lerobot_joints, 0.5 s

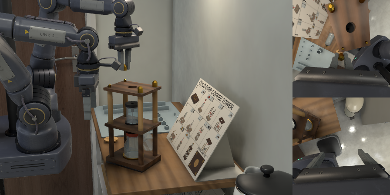R joints -2 -22 -10 119 -24 80 7, 241 -336 293, 0 0 -100, -20 -98 0, 110. L joints -65 32 -33 77 0 87 -30, 394 -31 358, 0 1 -100, -90 -43 0, 18. Torso joints 506. Base. Camera 172 -1631 712, 18 94 -28, 98 -19 -1
{"right_j1.pos": -1.5, "right_j2.pos": -22.0, "right_j3.pos": -10.1, "right_j4.pos": 119.5, "right_j5.pos": -23.9, "right_j6.pos": 80.1, "right_j7.pos": 7.4, "right_grip.pos": 100, "left_j1.pos": -64.8, "left_j2.pos": 32.4, "left_j3.pos": -32.8, "left_j4.pos": 77.2, "left_j5.pos": 0.2, "left_j6.pos": 86.8, "left_j7.pos": -30.3, "left_grip.pos": 16, "t1.pos": 505.8, "forward.pos": 0.0, "left.pos": 0.0, "turn_left.pos": 0.0}

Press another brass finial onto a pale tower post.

{"right_j1.pos": -1.5, "right_j2.pos": -22.0, "right_j3.pos": -10.2, "right_j4.pos": 119.4, "right_j5.pos": -23.9, "right_j6.pos": 80.1, "right_j7.pos": 7.3, "right_grip.pos": 100, "left_j1.pos": -64.4, "left_j2.pos": 34.3, "left_j3.pos": -31.8, "left_j4.pos": 79.0, "left_j5.pos": 1.0, "left_j6.pos": 83.0, "left_j7.pos": -29.6, "left_grip.pos": 8, "t1.pos": 505.9, "forward.pos": 0.0, "left.pos": 0.0, "turn_left.pos": 0.0}
